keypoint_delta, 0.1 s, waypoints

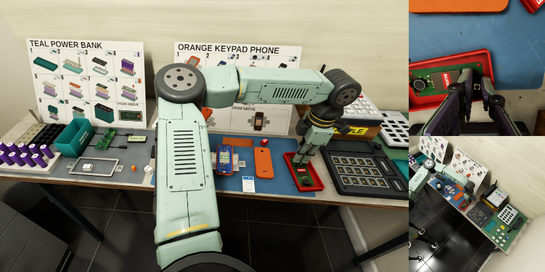R 307 495 403, 0 100 0, 12 0 99, 12. Base. Head 4 45. Camera 1319, 0 71 70, 100 0 0

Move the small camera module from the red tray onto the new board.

R499502500502500500502500500 B500500500 E497499
